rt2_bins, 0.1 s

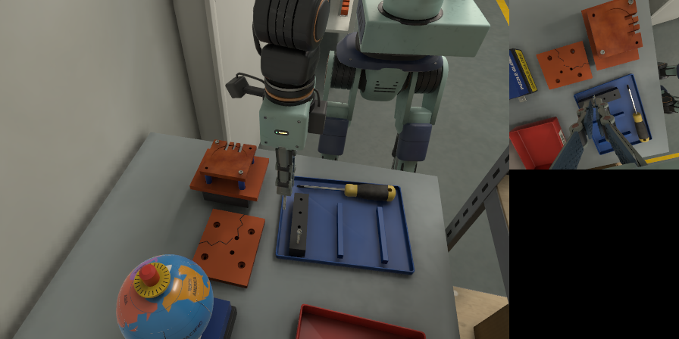R 539 -255 146, 2 1 -100, -99 10 -1, 7. Base. Camera 902 -241 589, -65 -12 -75, -15 99 -3

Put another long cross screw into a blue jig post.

0 121 112 136 127 128 128 255 128 128 128
